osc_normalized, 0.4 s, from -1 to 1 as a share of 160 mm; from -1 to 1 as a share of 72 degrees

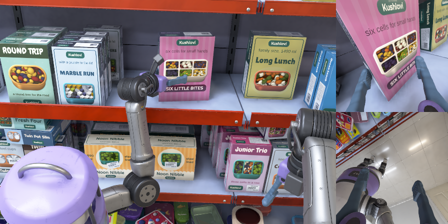R 409 -260 1439, 0 0 -100, 0 -100 0, 100. L 602 314 1519, 96 25 -13, 26 -97 0, 100. Camera -137 -431 1944, 62 63 -47, 72 -69 3

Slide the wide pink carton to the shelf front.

[0.000, 0.000, 0.000, 0.000, 0.000, 0.000, -1.00, 0.015, -0.216, -0.001, -0.006, 0.047, -0.114, -1.00]
